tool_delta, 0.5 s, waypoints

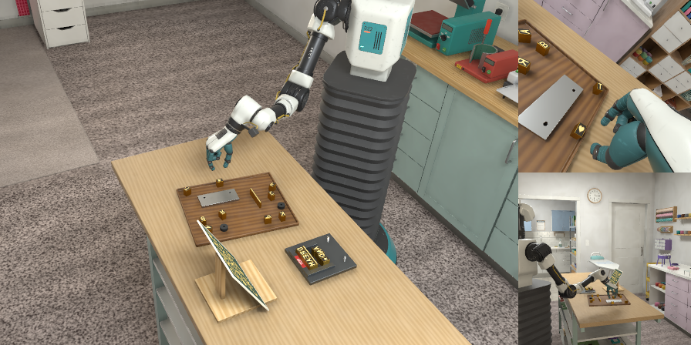R -89 1129 1491, 0 100 -1, -91 0 -41, 17, tips 15 24 125, 15 69 126, 6 43 74, -10 40 66, -22 39 60. Base. Camera 1204, 3 61 79, 100 -4 0

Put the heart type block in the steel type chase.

R503502502500499500501t500500500i500500500m500500500r500499500l500500500 B500499498
